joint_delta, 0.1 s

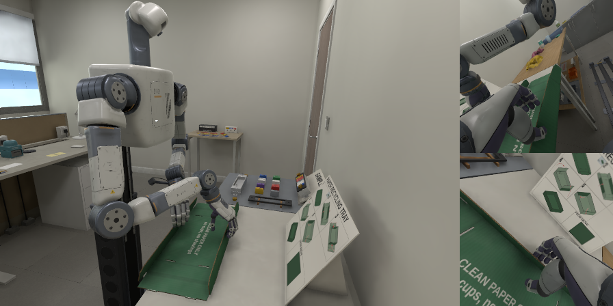R joints 9 18 -55 109 -1 -82 49, 367 -24 61, -19 -3 -98, 97 16 -19, 47, tips 15 16 125, 21 77 125, 4 77 125, -12 79 122, -27 81 109. L joints -14 37 -66 119 -19 -25 24, 177 -27 64, 16 -29 -94, -46 82 -34, 44, tips 12 -16 124, 21 -75 125, 4 -75 125, -12 -76 122, -28 -78 109. Torso joints 864. Base. Camera 558 -808 588, -20 94 -26, 98 21 3

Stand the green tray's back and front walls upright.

R530487518469539494476509t500495500i500507500m500504500r500504500l500504500 L461496507511468500497511t499508499i500496500m500496500r500496499l500496500 B500500500
